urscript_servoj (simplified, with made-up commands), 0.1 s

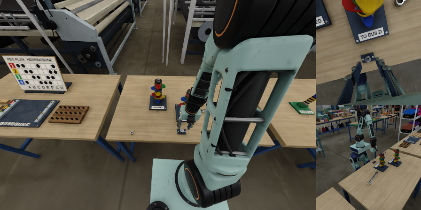R joints -17 17 -21 143 16 22 -18, 317 -10 930, 0 0 -100, 1 -100 0, 51. Torso joints 412. Base. Camera -5 139 1542, 62 3 -78, 5 -100 0
servoj([-0.3012, 0.2918, -0.3619, 2.5021, 0.2879, 0.3825, -0.3213])
rq_move(160)
set_torso([0.412])
set_base([0.000, 0.000, 0.0000])

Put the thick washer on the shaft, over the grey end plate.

servoj([-0.2894, 0.3050, -0.3501, 2.5017, 0.3008, 0.3704, -0.3332])
